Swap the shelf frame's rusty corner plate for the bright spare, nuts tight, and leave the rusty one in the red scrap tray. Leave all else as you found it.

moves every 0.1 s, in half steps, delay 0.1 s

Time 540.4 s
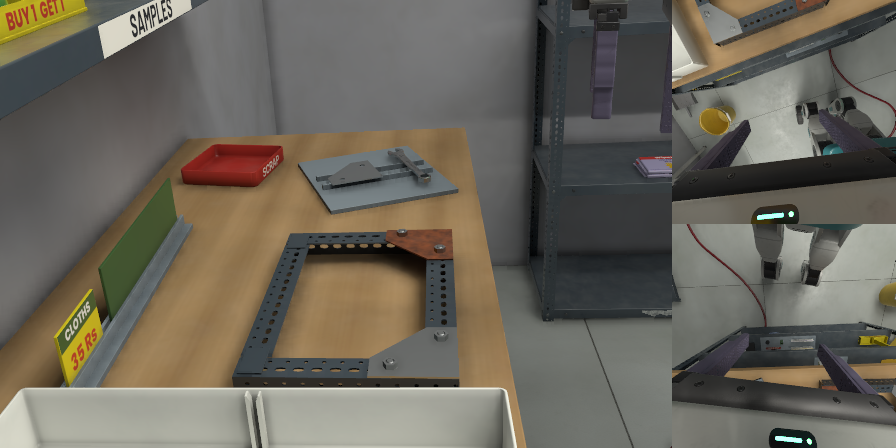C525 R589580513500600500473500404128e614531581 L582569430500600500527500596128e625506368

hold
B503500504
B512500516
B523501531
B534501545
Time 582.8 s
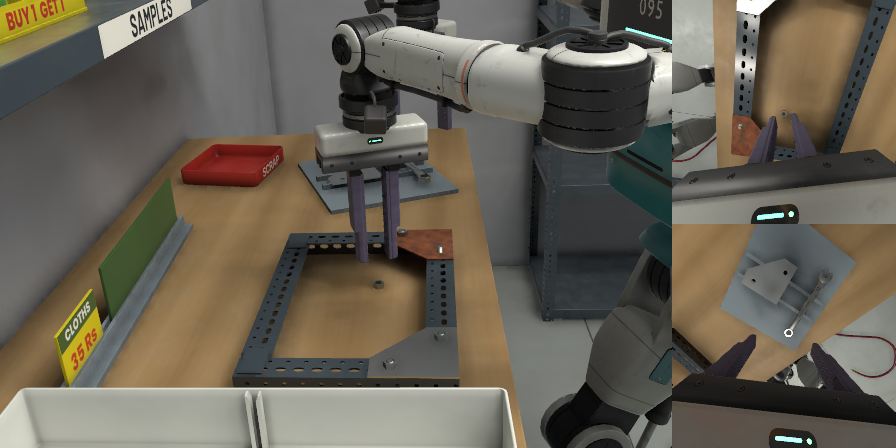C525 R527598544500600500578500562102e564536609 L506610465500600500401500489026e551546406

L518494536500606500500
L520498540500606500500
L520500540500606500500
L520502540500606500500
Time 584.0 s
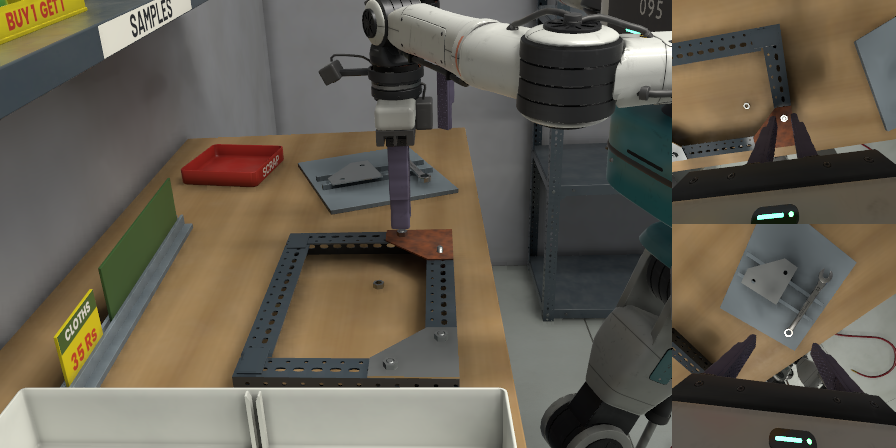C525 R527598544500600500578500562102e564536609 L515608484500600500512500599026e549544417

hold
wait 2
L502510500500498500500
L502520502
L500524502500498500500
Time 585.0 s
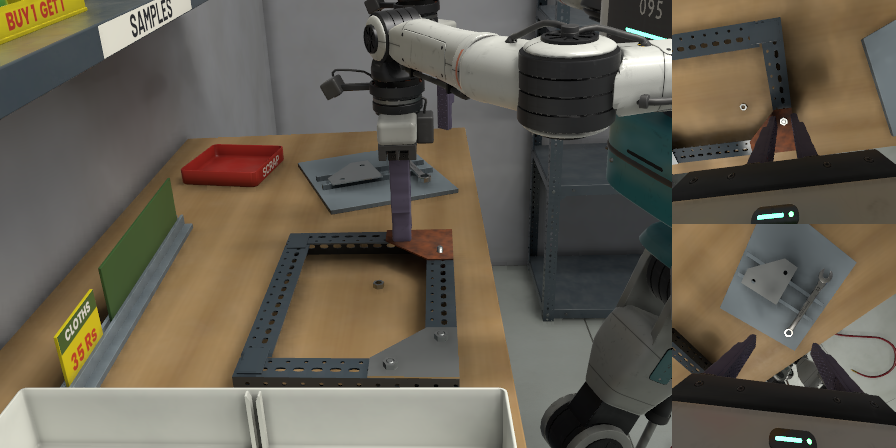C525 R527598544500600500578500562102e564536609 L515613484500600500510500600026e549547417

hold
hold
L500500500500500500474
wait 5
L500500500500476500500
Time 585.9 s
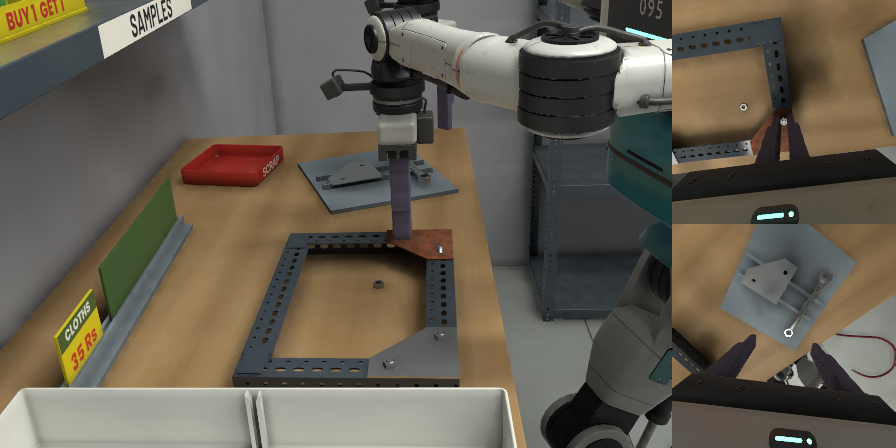C525 R527598544500600500578500562102e564536609 L515613484500600500510500600012e549547417

L500500500500436500500
L500500500500432500500
L500500500500464500500
L500500500500490500500
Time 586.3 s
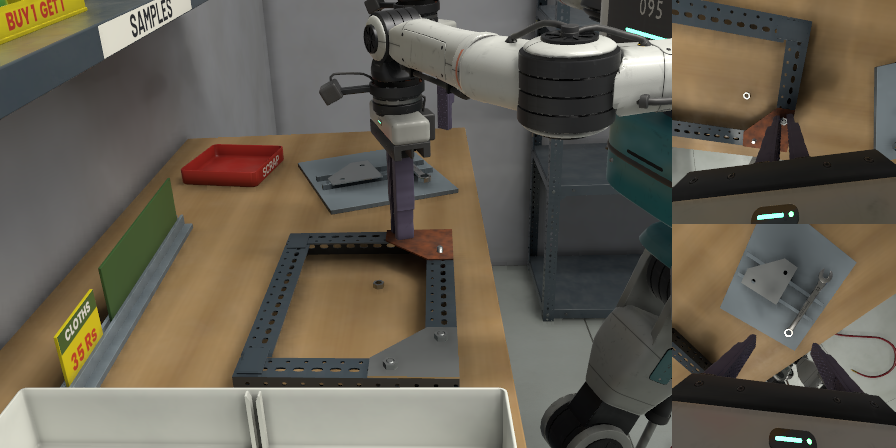C525 R527598544500600500578500562102e564536609 L515613484500600500476500597012e549547417

hold
hold
L500500500500456500500
L500500500500412500500
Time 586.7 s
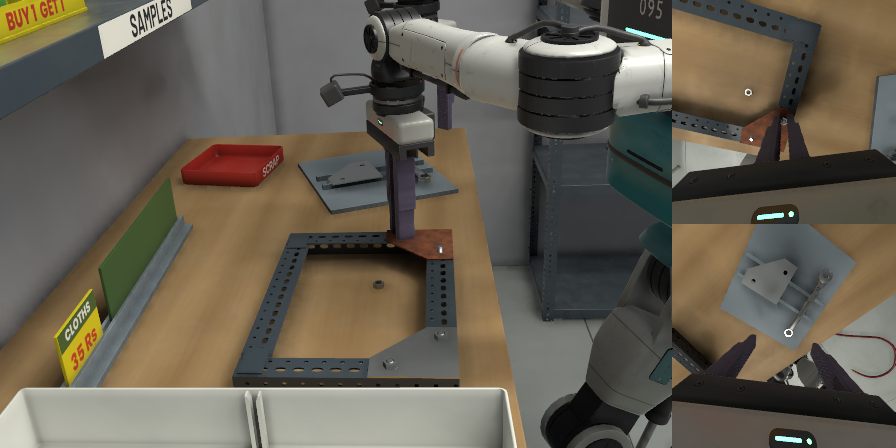C525 R527598544500600500578500562102e564536609 L515613484500600500468500595012e549547417

L500500500500396500500
L500500500500394500500
L500500500500394500500
L500500500500394500500
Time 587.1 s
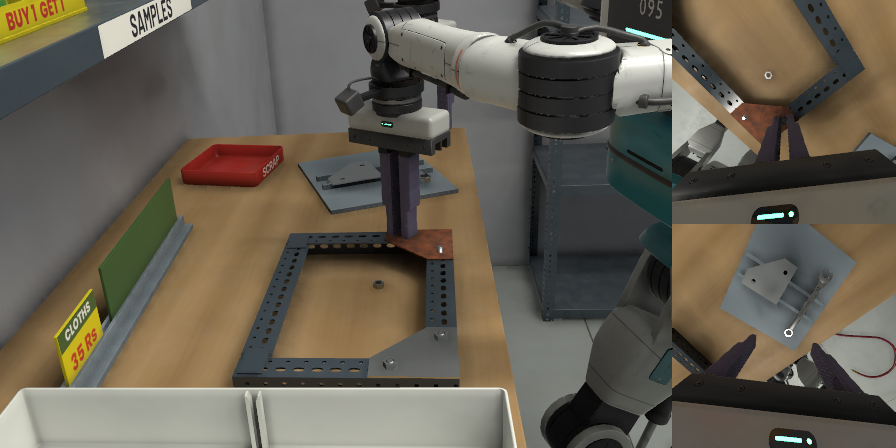C525 R527598544500600500578500562102e564536609 L515613484500600500415500553012e549547417

L500500500500394500500
L500500500500394500500
L500500500500394500500
L500500500500394500500
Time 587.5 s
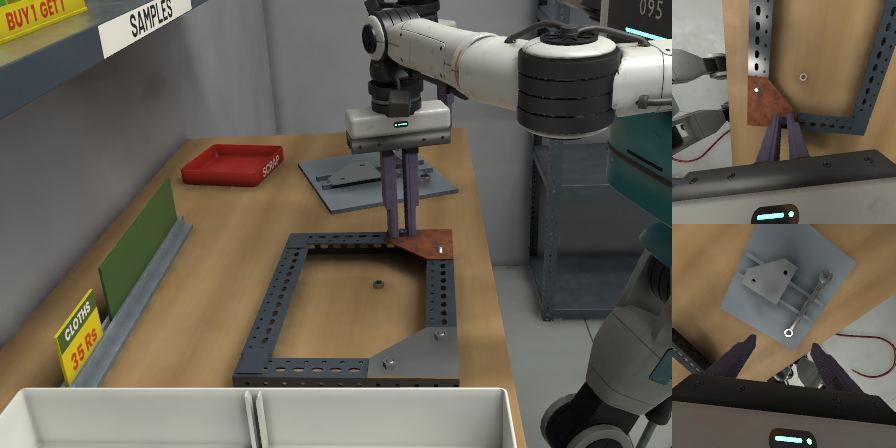C525 R527598544500600500578500562102e564536609 L515613484500600500403500476012e549547417

L500500500500394500500
L500500500500394500500
L502500500500394500500
L502500500500394500500
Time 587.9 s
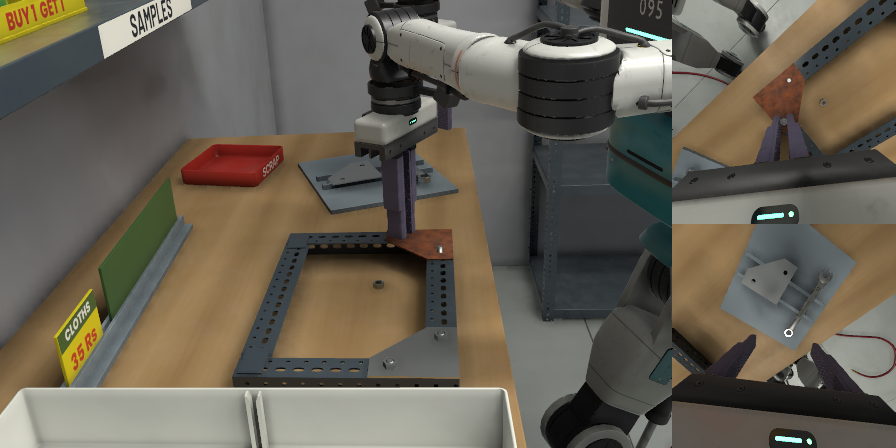C525 R527598544500600500578500562102e564536609 L515612484500600500458500409012e549547417

L502500500500394500500e500508500
L502500500500394500500
L502500500500394500500
L502500500500394500500
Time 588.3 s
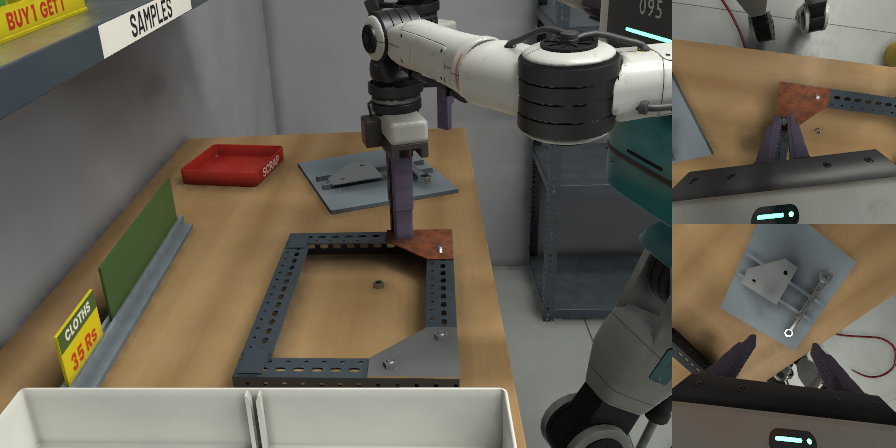C525 R527598544500600500578500562102e564536609 L515612484500600500527500404012e549548417

L502500502500396500500
L502500502500396500500
L502500502500394500500
L500500502500400500500
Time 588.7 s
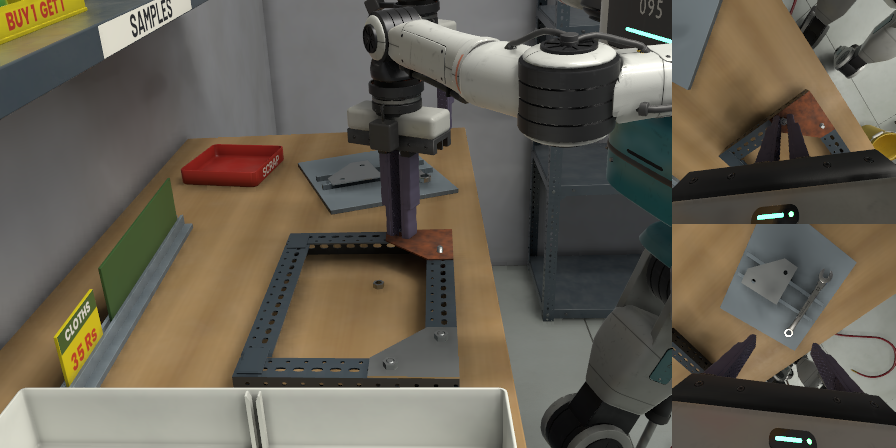C525 R527598544500600500578500562102e564536609 L515612484500600500587500452012e549548417

L500500502500438500500
hold
hold
L500500502500500500500
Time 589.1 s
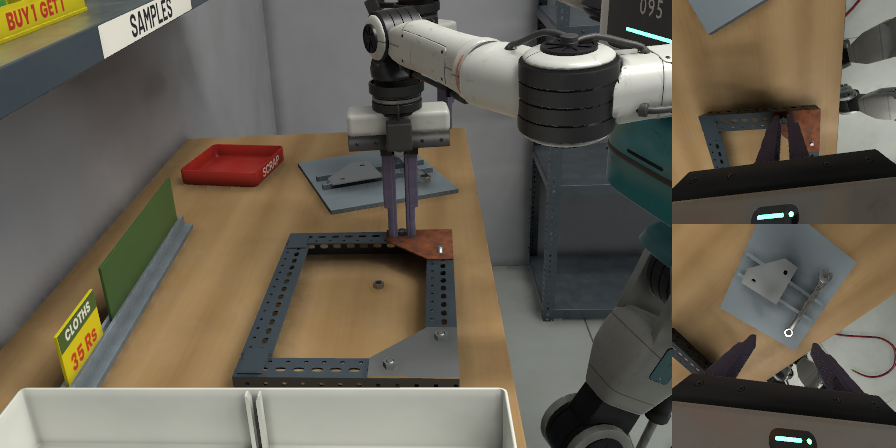C525 R527598544500600500578500562102e564536609 L515612484500600500600500497012e549548417

hold
L500500502500500500510
L500500502500502500507
hold
L500500500
L500500498500508500500
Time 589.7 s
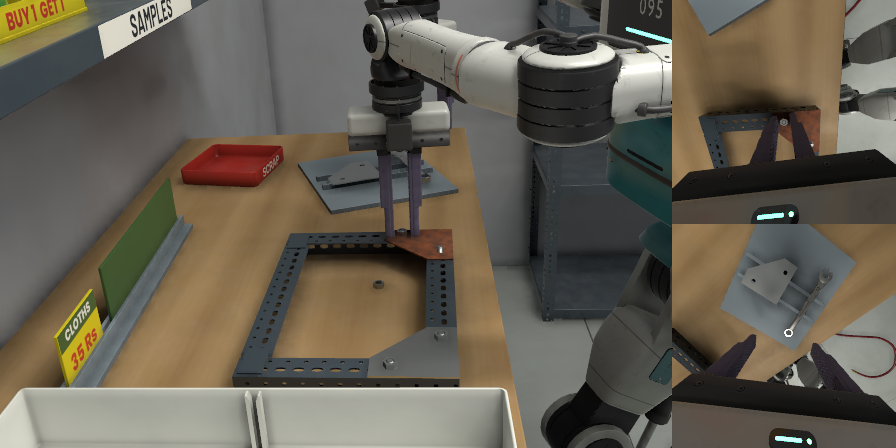C525 R527598544500600500578500562102e564536610 L515612484500600500600500497019e549548418

L500500498500548500500
L500500500500592500500
L500500500500612500500
L500500500500614500500
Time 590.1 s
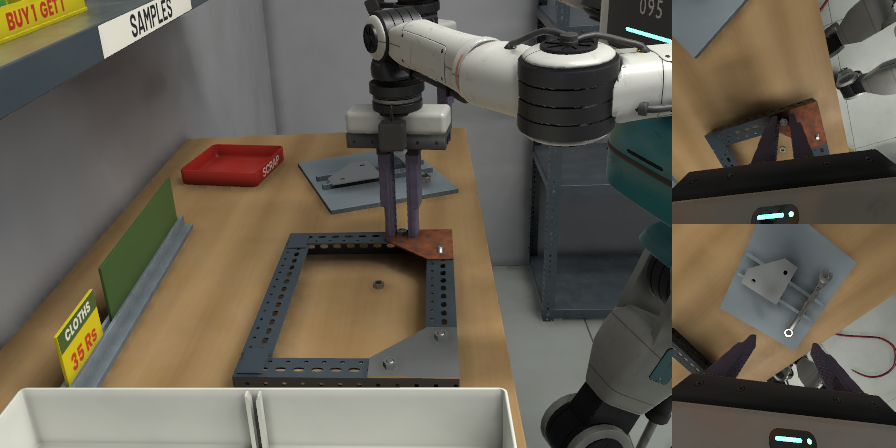C525 R527598544500600500578500562102e564536609 L515612484500600500593500462019e549548417

L498500500500616500500
L498500500500616500500
L500500500500616500500
L500500500500616500500
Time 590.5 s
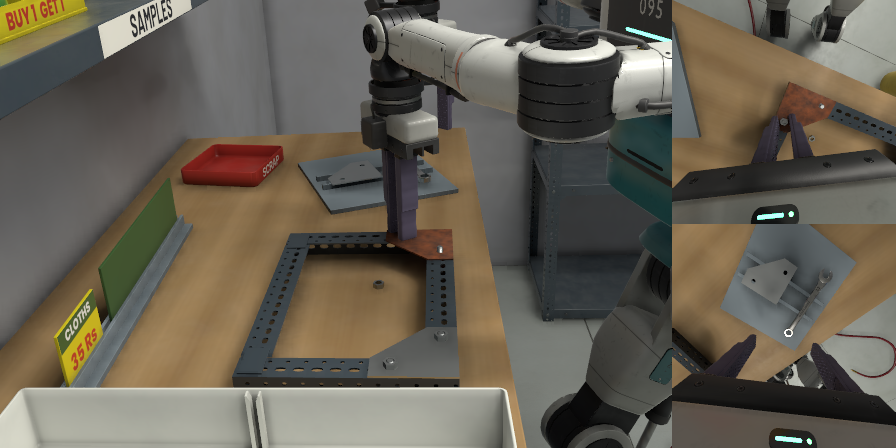C525 R527598544500600500578500562102e564536609 L515612484500600500531500405019e549547417

L500500500500616500500
L500500500500616498500
L500500500500616498500
L500500500500616500500
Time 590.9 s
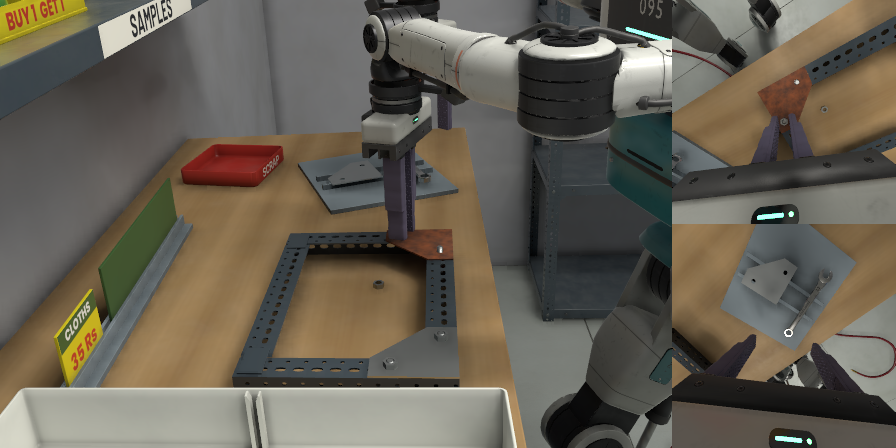C525 R527598544500600500578500562102e564536609 L515612484500600500438500422019e549547417

L500500500500614500500
L500500500500614500500
L500500500500616500500
L500500500500616500500
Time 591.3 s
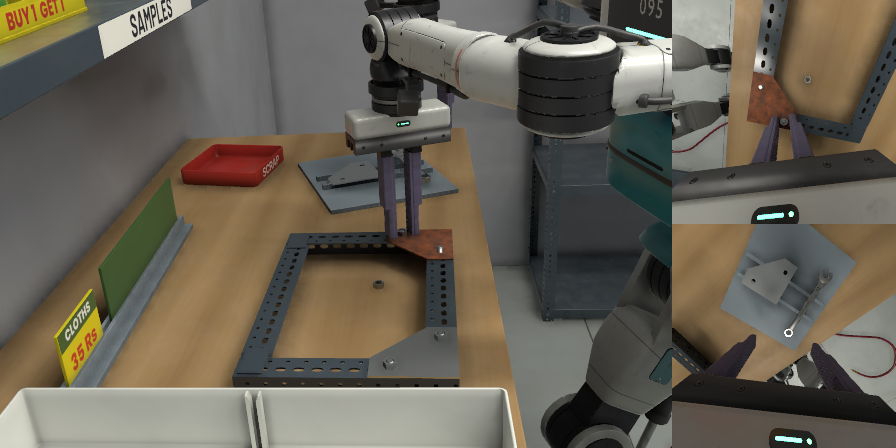C525 R527598544500600500578500562102e564536609 L515612484500600500401500486019e549546417

L500500500500616500500
L500500500500616500500
L500500500500616500500
L500500500500616500500
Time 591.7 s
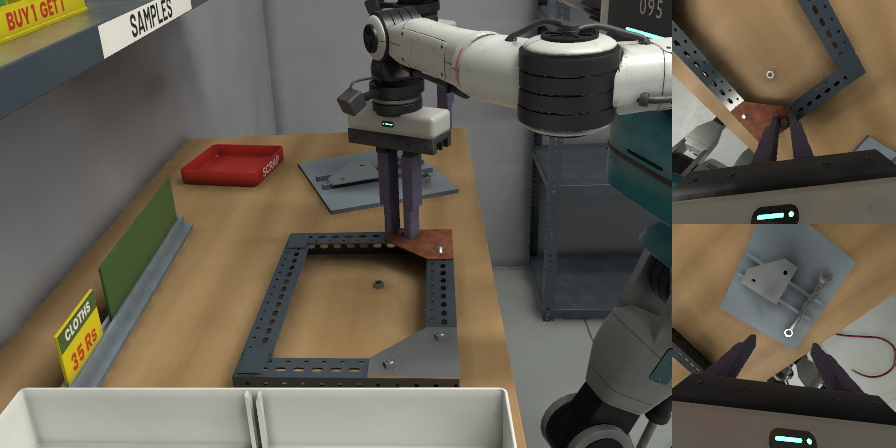C525 R527598544500600500578500562102e564536609 L515612484500600500426500567019e549546417

L500500500500616500500
L500500500500616500500
L500500500498616500500
L500500500498608500500
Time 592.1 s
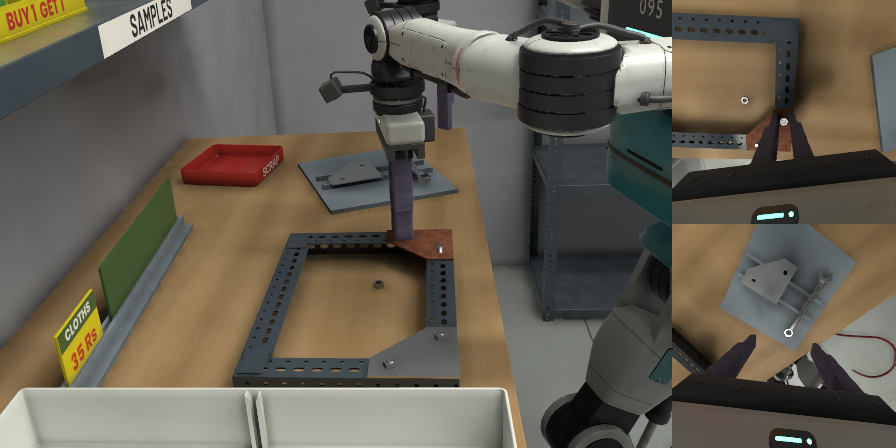C525 R527598544500600500578500562102e564536609 L515613484500600500504500600019e549546417

L500498500500566500500
L500500500500524500500
hold
hold
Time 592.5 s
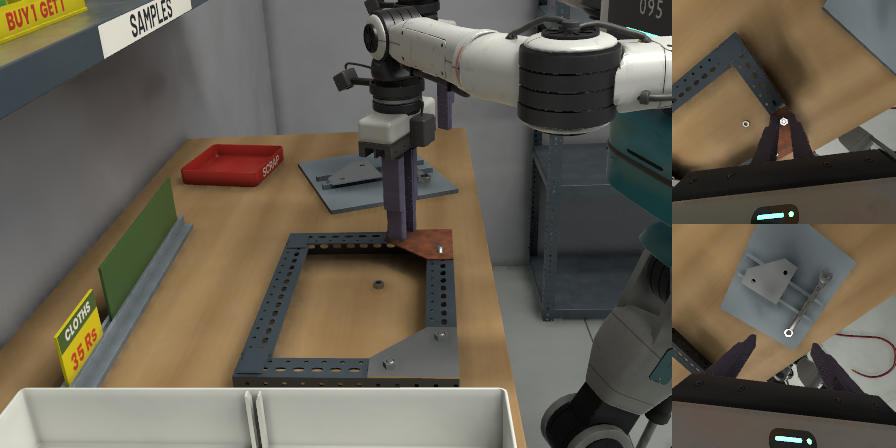C525 R527598544500600500578500562102e564536609 L515612484500600500553500585019e549546417

L500500500500498500481
hold
hold
hold
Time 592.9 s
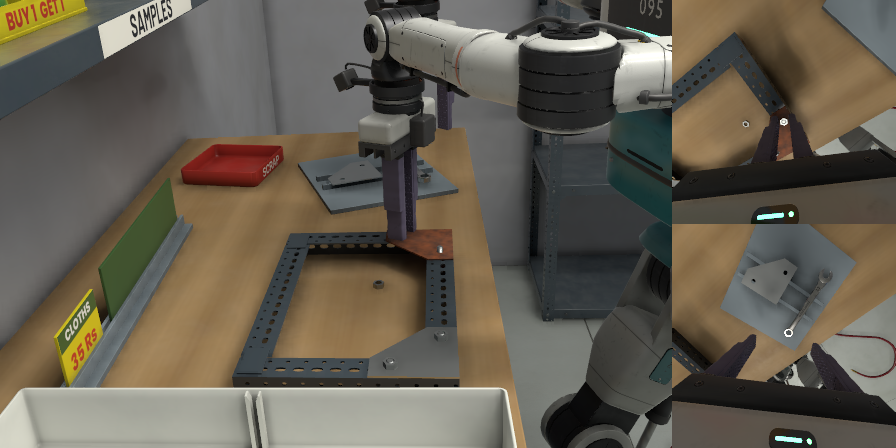C525 R527598544500600500578500562102e564536609 L515612484500600500552500585019e549546417

hold
hold
L500500500500492500500
L500500500500456500500
L500500500500416500500
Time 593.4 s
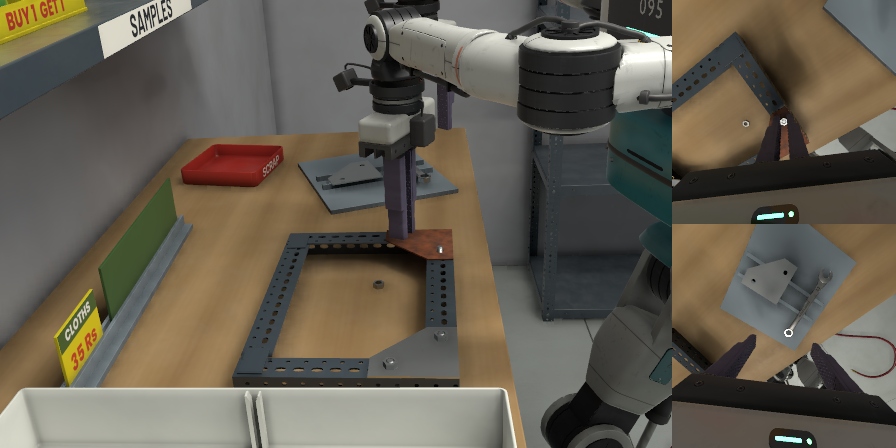C525 R527598544500600500578500562102e564536609 L515612484500600500550500586012e549546417

L500500500500398500500
L500500500500394500500
L500500500500392500500
L500500500500392500500e500506502
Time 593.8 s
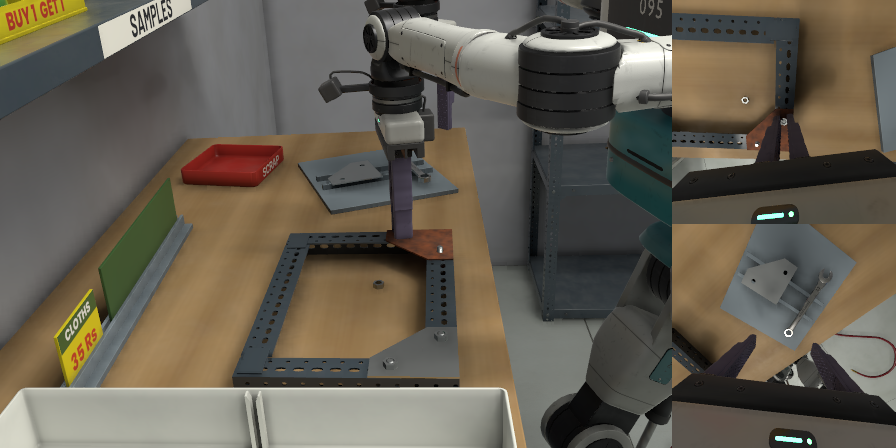C525 R527598544500600500578500562102e564536609 L515612484500600500483500598012e549546417

L500500500500394500500
L500500500500394500500
L500500500500394502500
L500500500500394502500
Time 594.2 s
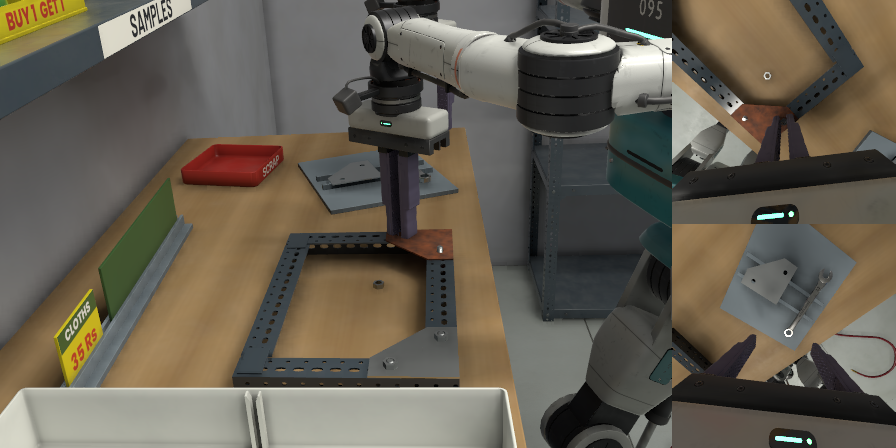C525 R527598544500600500578500562102e564536609 L515612484500600500417501556012e549546418

L500500500500394500500
L500500500502392500500
L500500500500392500500
L500500500500394500500
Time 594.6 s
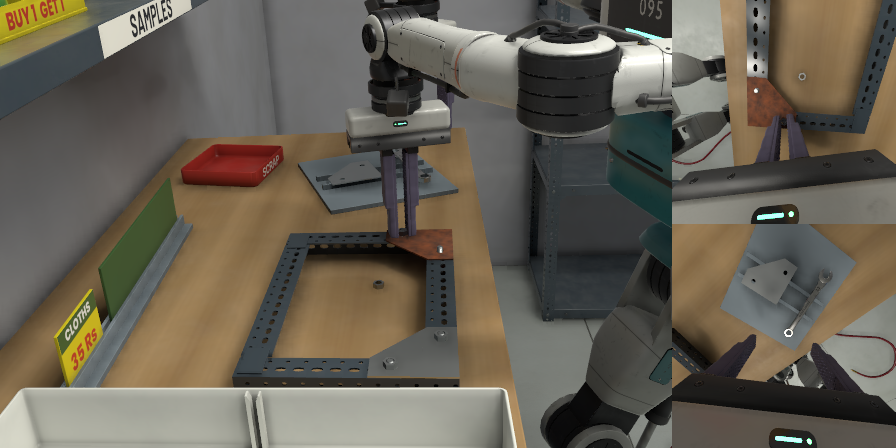C525 R527598544500600500578500562102e564536609 L515612484500600500402500478012e549546417

L500500500500394500500
L500500500500392502500
L500500500500392502500e500508500
L500500500500394500500
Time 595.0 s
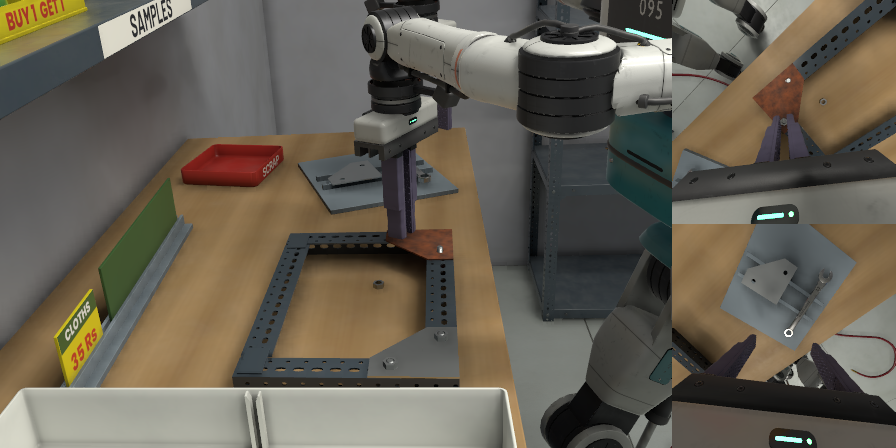C525 R527598544500600500578500562102e564536609 L515612484500600500448500415012e549547417

L500500500500394500500
L500500500500394500500
L500500500500394500500
L500500500500394500500
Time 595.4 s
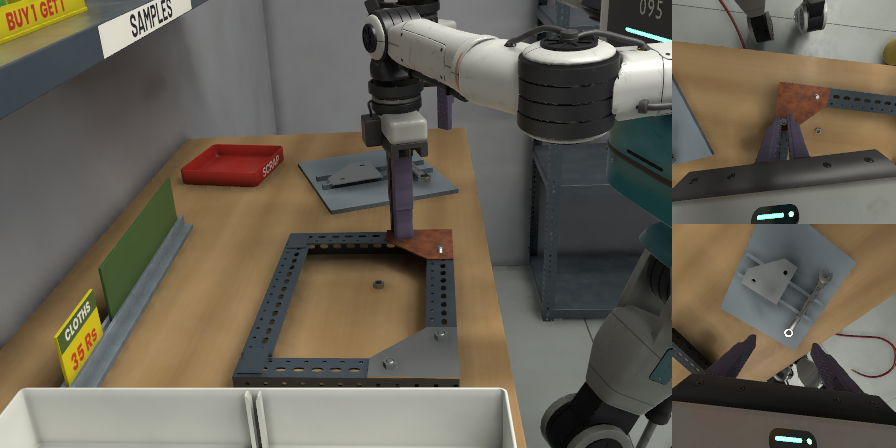C525 R527598544500600500578500562102e564536609 L515612484500600500535500406012e549548417

L500500500500392500500
L500500500500392500500
L500500500500394500500
L500500500500402500500
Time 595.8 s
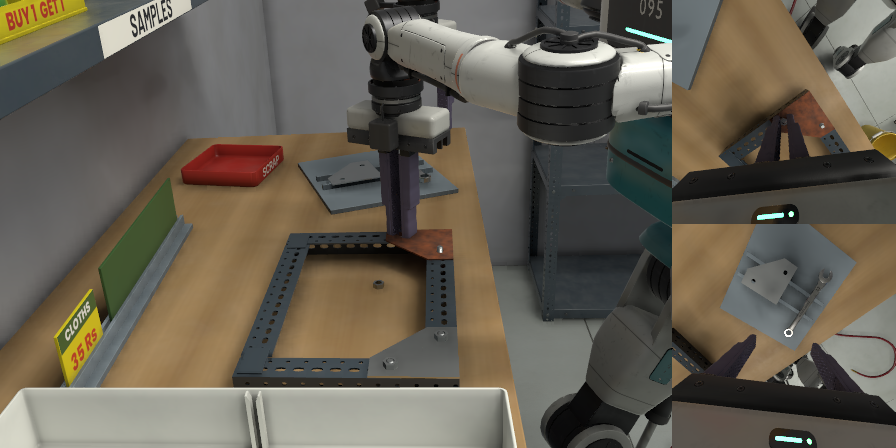C525 R527598544500600500578500562102e564536609 L515612484500600500587500452012e549548417

L500500502500438500500
L500500502500478500500
L500500502500496500500
hold
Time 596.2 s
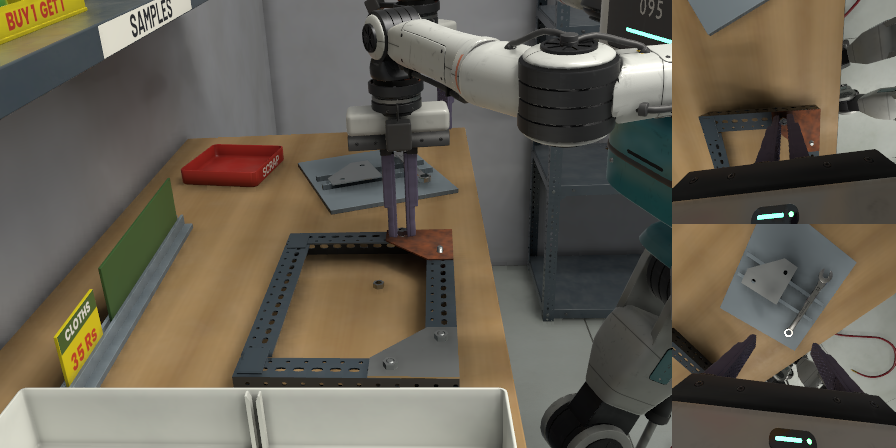C525 R527598544500600500578500562102e564536609 L515612484500600500600500497012e549548417

hold
L500500500500500500510
L500500500500500500507
hold
hold
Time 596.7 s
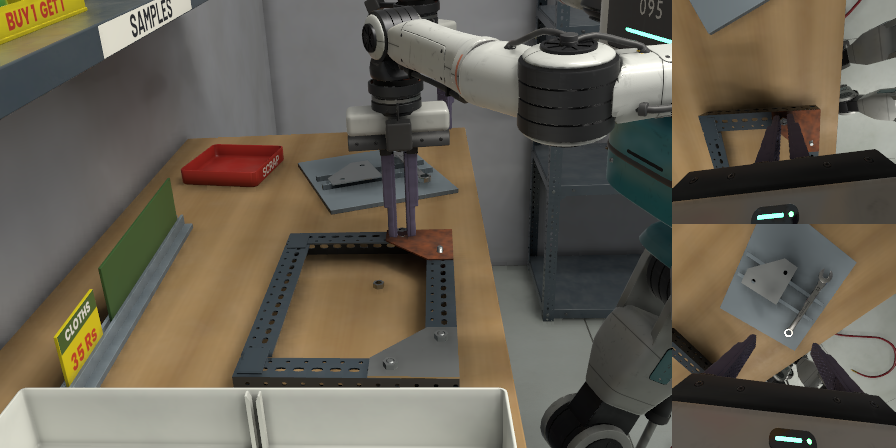C525 R527598544500600500578500562102e564536609 L515612484500600500600500498022e549548417

L500500500500510500500
L500500500500550500500
L500500500500592500500
L500500500500610500500
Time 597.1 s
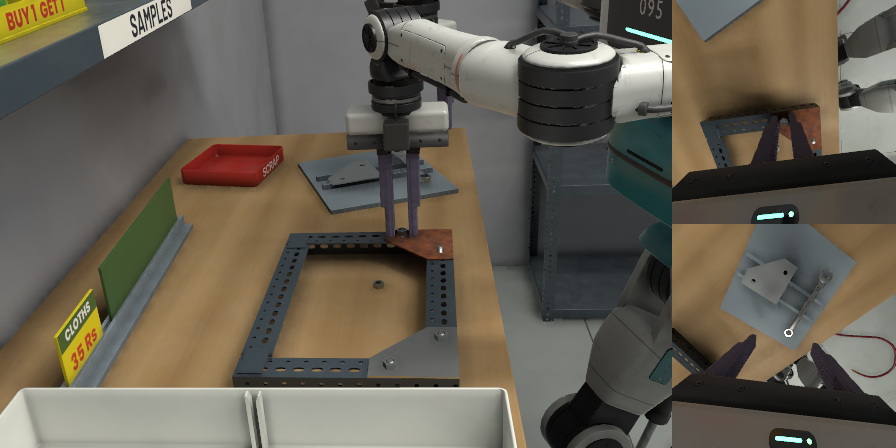C525 R527598544500600500578500562102e564536609 L515612484500600500596500472019e549548417

L500500500500614500500
L500500500500616500500
L500500500500616500500
L500500500500616500500
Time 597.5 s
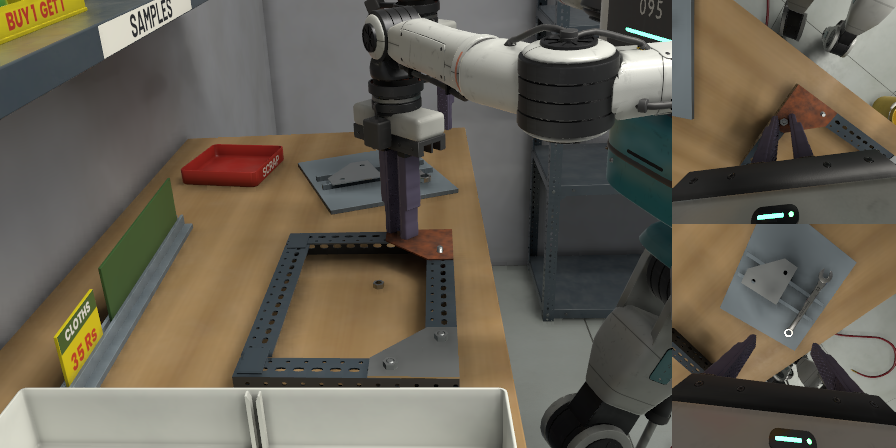C525 R527598544500600500578500562102e564536609 L515612484500600500541500409019e549547417

L500500500500616500500
L500500500500616500500
L500500500500616498500
L500500500500616498500
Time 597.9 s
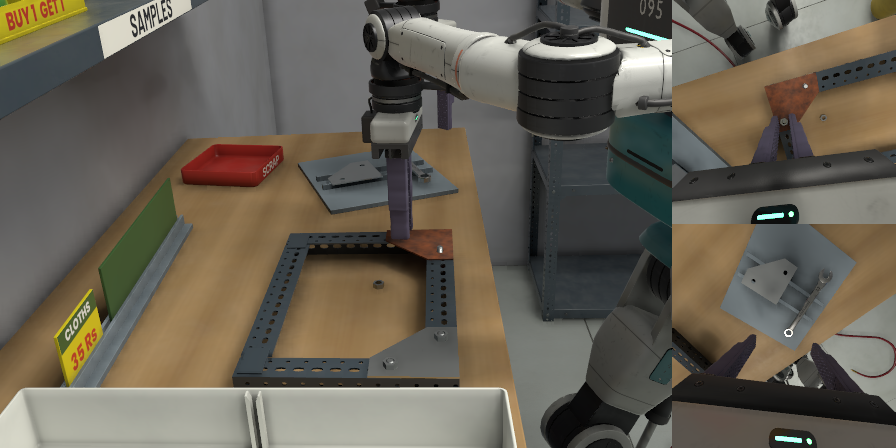C525 R527598544500600500578500562102e564536609 L515612484500600500467500406019e549547417

L500500500500616500500
L500500500500616500500
L500500500500616500500
L500500500500616500500
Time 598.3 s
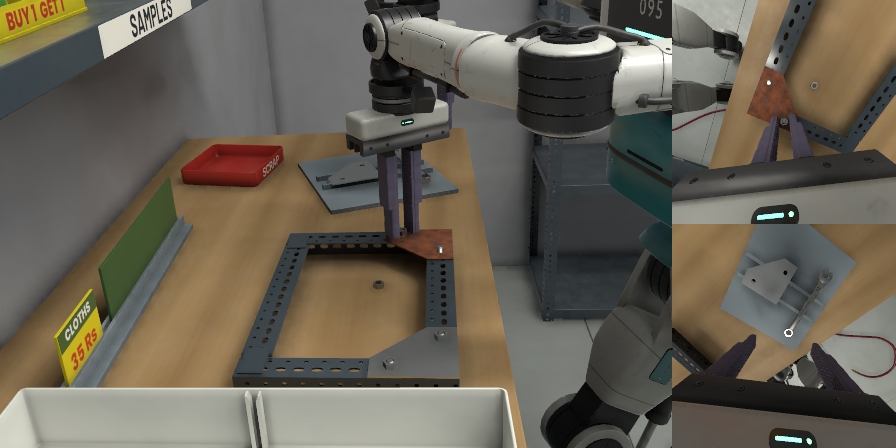C525 R527598544500600500578500562102e564536609 L515612484500600500406500465019e549546417

L500500500500614500500
L500500500500614498500
L500500500500616498500
L500500500500616500500
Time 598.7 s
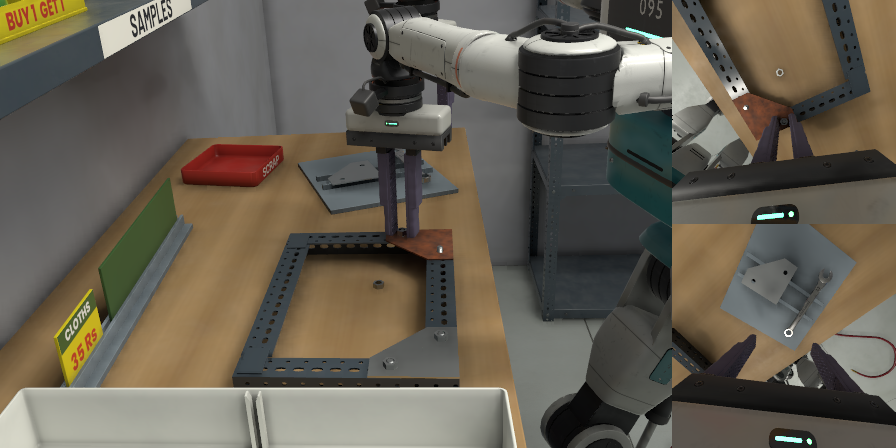C525 R527598544500600500578500562102e564536609 L515612484500600500413500549019e549546417

L500500500500616500500
L500500500500616500500
L500500500500616500500
L500500500500616500500
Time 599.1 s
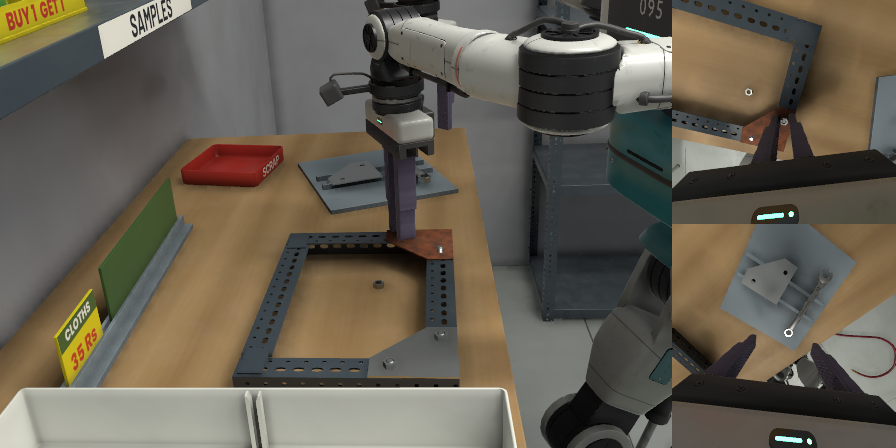C525 R527598544500600500578500562102e564536609 L515612484500600500482500598019e549546417

L500500500500608500500
L500500500500568500500
hold
hold
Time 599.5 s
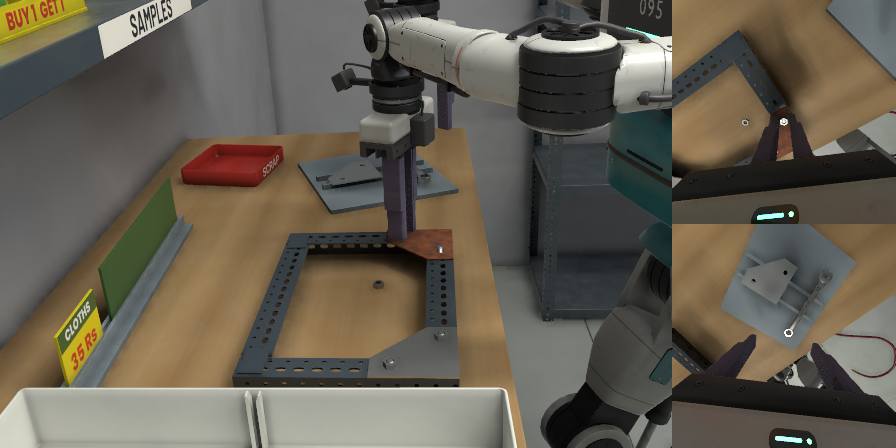C525 R527598544500600500578500562102e564536609 L515612484500600500551500586019e549546417

hold
L500500500500500500481
hold
hold
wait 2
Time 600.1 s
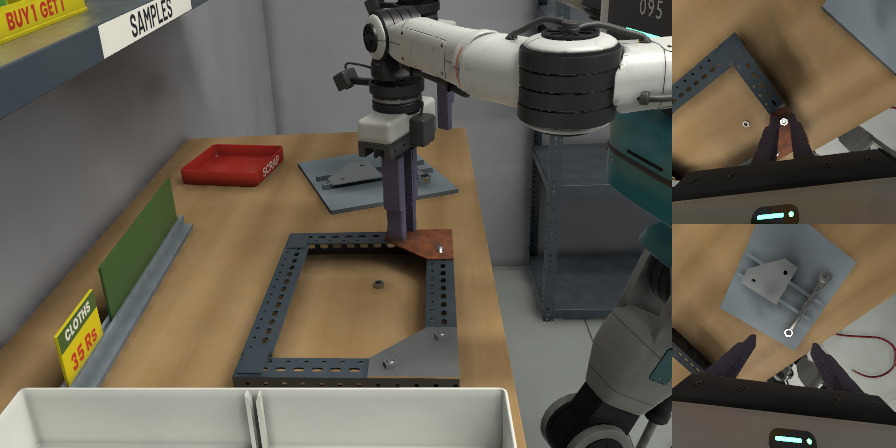C525 R527598544500600500578500562102e564536609 L515612484500600500553500585012e549546417

hold
L500500500500476500500
L500500500500432500500
L500498500500404500500
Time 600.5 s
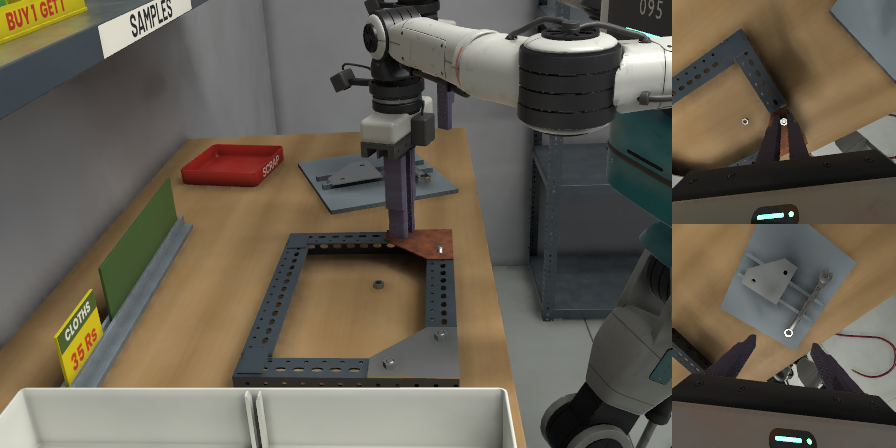C525 R527598544500600500578500562102e564536609 L515612484500600500540500592012e549546417

L500498500500396500500
L500498500500394500500
L500500500500392500500
L500500500500392500500
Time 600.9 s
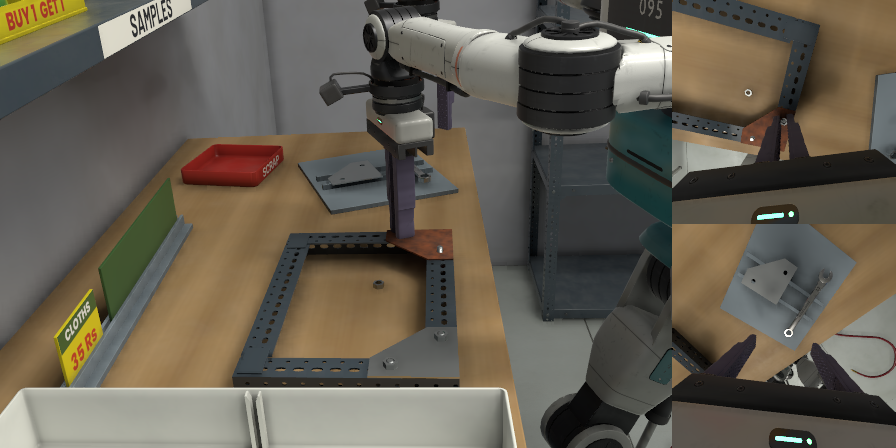C525 R527598544500600500578500562102e564536609 L515612484500600500463500593012e549546417

L500500500500394500500e500508504
L500500500500394500500
L500498500500394500500
L500498500500392500500
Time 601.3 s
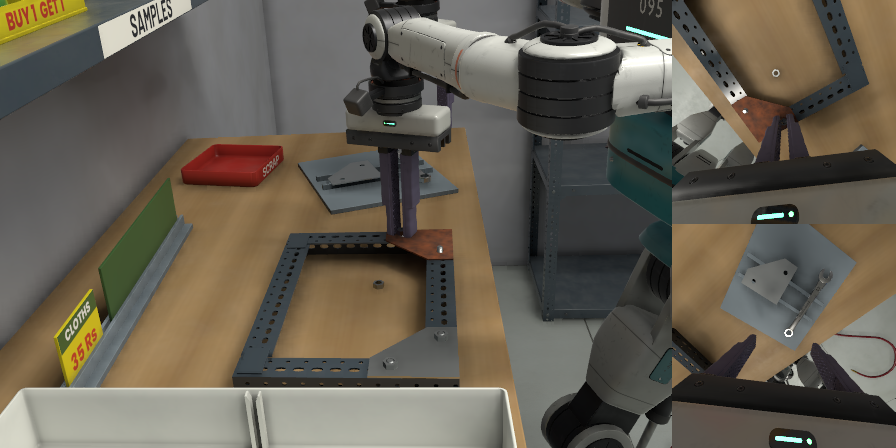C525 R527598544500600500578500562102e564535609 L515612484500600500404500529012e549547417

L500498500500392500500
L500498500500394500500
L500498500500394500500
L500498500500394500500
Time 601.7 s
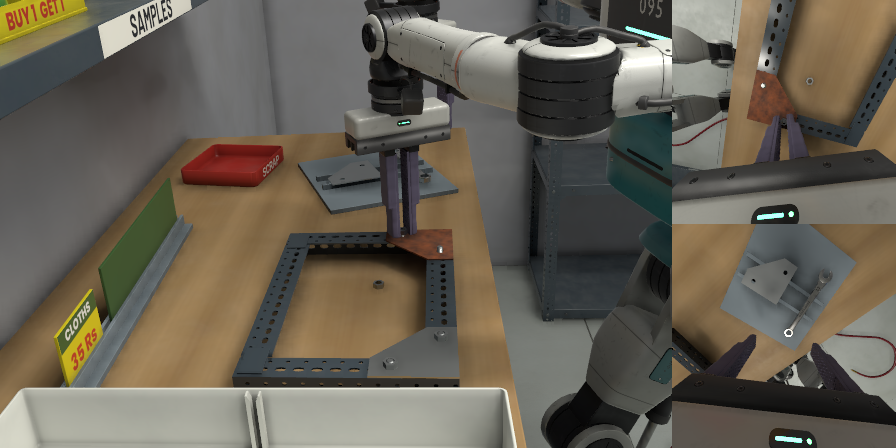C525 R527598544500600500578500562102e564535609 L515612484500600500409500459012e549547417

L500500500500394500500
L500500500500392500500
L500500500500392500500
L500500500500394500500
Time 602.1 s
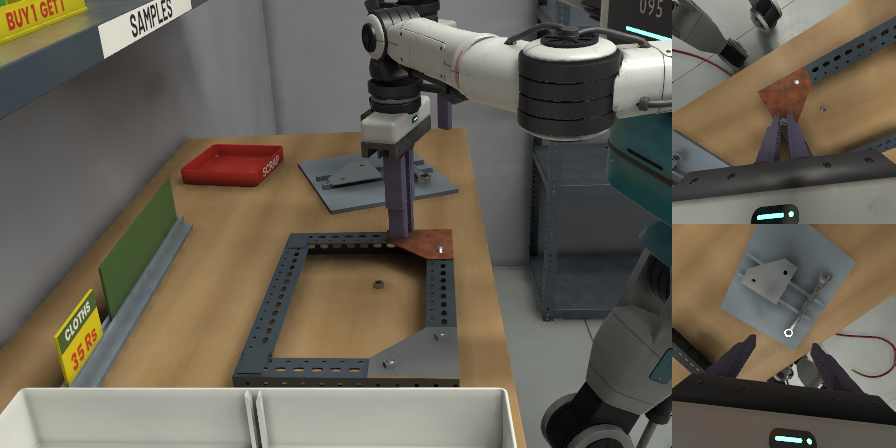C525 R527598544500600500578500562102e564535609 L515612484500600500466501406012e549547417

L500500500500394500500
L500498500498394500500
L500498500498394500500
L500498500500392500500
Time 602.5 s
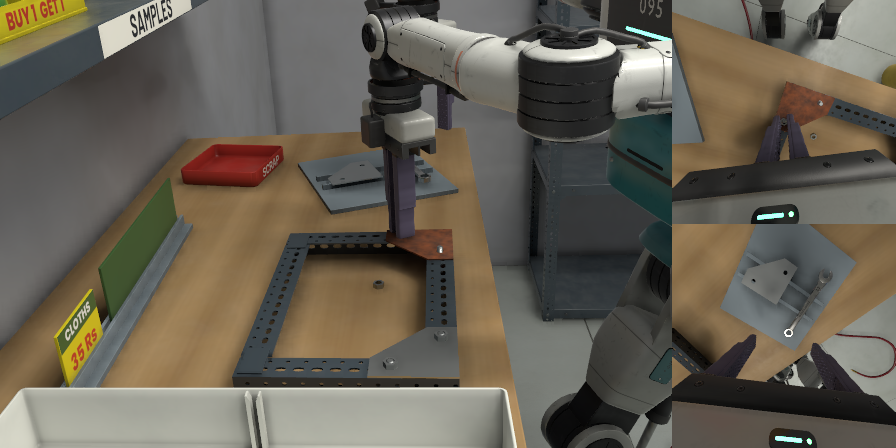C525 R527598544500600500578500562102e564535610 L515612484500600500544500410012e549547417

L500498500500392502500
L500500500500394502500
L500500502500394500500
L500500502500418500500
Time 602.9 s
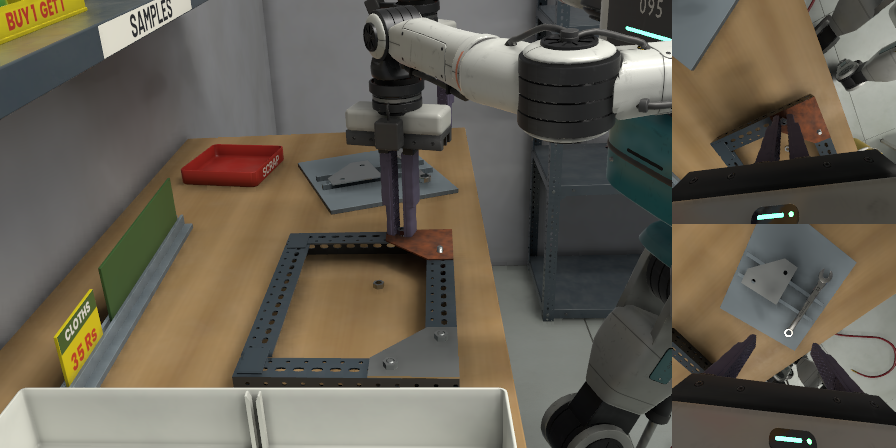C525 R527598544500600500578500562102e564535609 L515612484500600500595500470012e549547417

L500500502500460500500
hold
hold
L500500502500500500510
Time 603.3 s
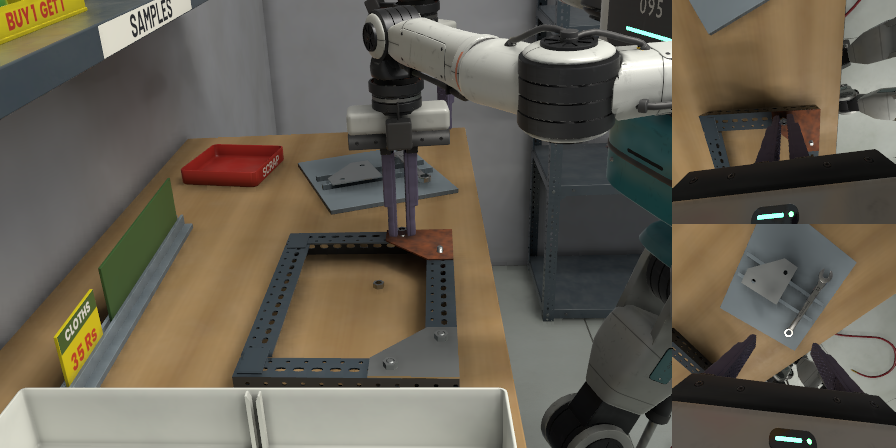C525 R527598544500600500578500562102e564535609 L515612484500600500600500497012e549548417

L500500502500500500507
hold
hold
L500500498500508500500
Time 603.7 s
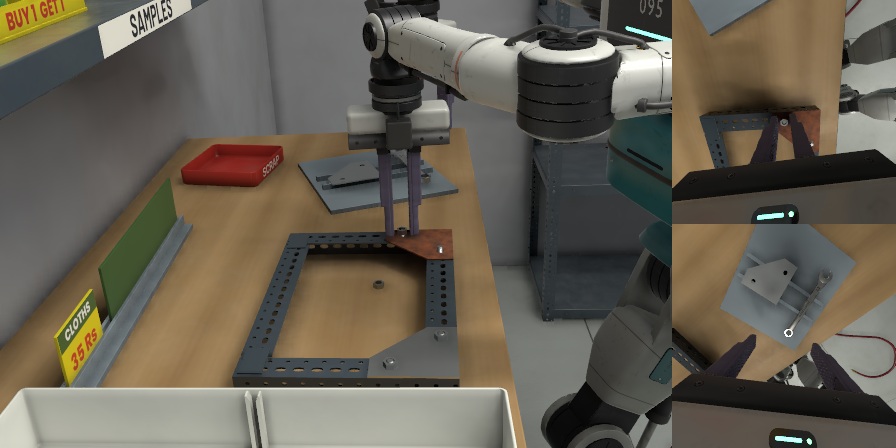C525 R527598544500600500578500562102e564535610 L515612484500600500600500497019e549548418

L500500498500550500500
L500500500500592500500
L500500500500612500500
L500500500500616500500
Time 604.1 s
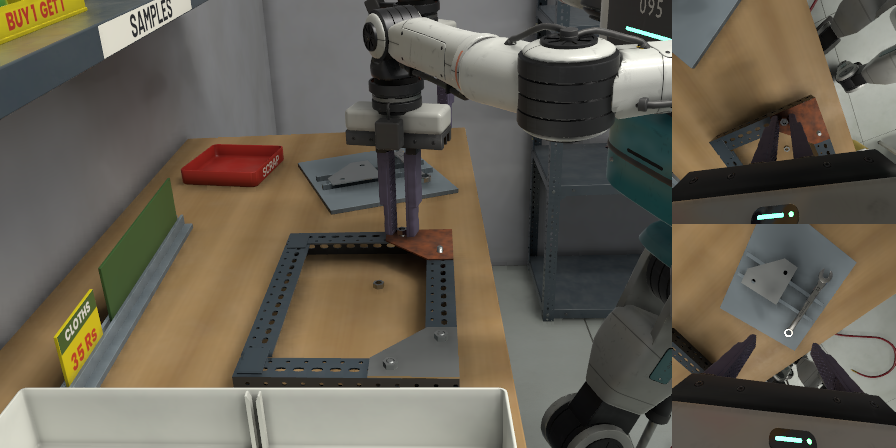C525 R527598544500600500578500562102e564535609 L515612484500600500588500453019e549547417

L500500500500616500500
L500500500500616498500
L500500500500616498500
L500500500500616500500
